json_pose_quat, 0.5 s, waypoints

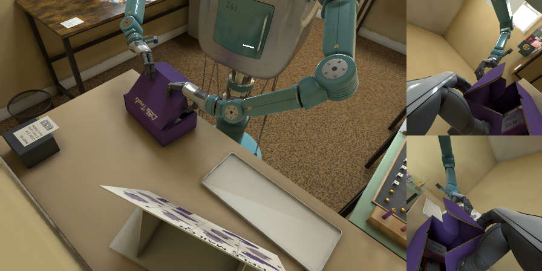R 368 -213 144, 40 54 -74, 44 60 67, 69, tips 15 4 124, 21 89 125, 4 88 125. L 409 -57 144, 6 -67 -74, -8 74 -67, 64, tips 15 -8 124, 21 -88 125, 4 -85 125. Base. Camera 976 358 790, -58 -30 -76, -54 83 8
{"right": {"position": [0.368, -0.213, 0.144], "rotation": [0.115, 0.290, 0.887, 0.340], "gripper": 0.069, "thumb": [0.015, 0.004, 0.124], "index": [0.021, 0.089, 0.125], "middle": [0.004, 0.088, 0.125]}, "left": {"position": [0.409, -0.057, 0.144], "rotation": [0.016, -0.048, 0.932, -0.359], "gripper": 0.064, "thumb": [0.015, -0.008, 0.124], "index": [0.021, -0.088, 0.125], "middle": [0.004, -0.085, 0.125]}, "base": [0.000, 0.000, 0.000]}

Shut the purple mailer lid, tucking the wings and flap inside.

{"right": {"position": [0.361, -0.210, 0.131], "rotation": [0.098, 0.233, 0.895, 0.369], "gripper": 0.067, "thumb": [0.017, 0.006, 0.124], "index": [0.021, 0.088, 0.125]}, "left": {"position": [0.401, -0.054, 0.131], "rotation": [-0.006, 0.007, 0.923, -0.384], "thumb": [0.014, -0.007, 0.125], "index": [0.021, -0.086, 0.126], "middle": [0.004, -0.086, 0.125]}}
